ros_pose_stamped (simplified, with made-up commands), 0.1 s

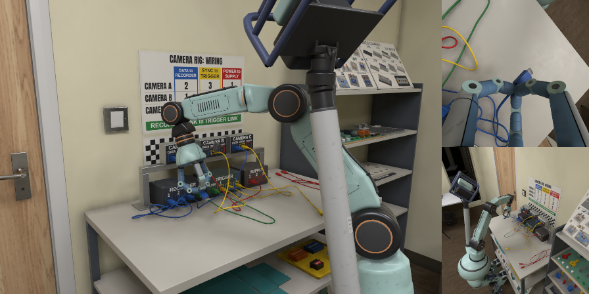R 396 222 963, -35 -11 -93, -25 97 -2, 1, tips 0 -10 132, 5 3 130, -8 6 133. Base. Camera -403 773 1296, 77 -61 -20, -62 -79 0
pose: {position: {x: 0.3964, y: 0.2222, z: 0.9633}, orientation: {x: 0.121, y: -0.975, z: 0.032, w: 0.183}}
gripper: {position: 0.0014}
thumb: {thumb_x: 0.0000, thumb_y: -0.0095, thumb_z: 0.1323}
index: {index_x: 0.0055, index_y: 0.0032, index_z: 0.1301}
middle: {middle_x: -0.0082, middle_y: 0.0060, middle_z: 0.1327}
base: {forward: 0.0000, left: 0.0000, turn_left: 0.000}

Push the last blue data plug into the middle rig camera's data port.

pose: {position: {x: 0.4043, y: 0.2122, z: 0.9862}, orientation: {x: -0.009, y: -0.990, z: 0.041, w: 0.136}}
gripper: {position: 0.0000}
thumb: {thumb_x: 0.0000, thumb_y: -0.0064, thumb_z: 0.1294}
index: {index_x: 0.0025, index_y: 0.0019, index_z: 0.1287}
middle: {middle_x: -0.0024, middle_y: 0.0019, middle_z: 0.1279}
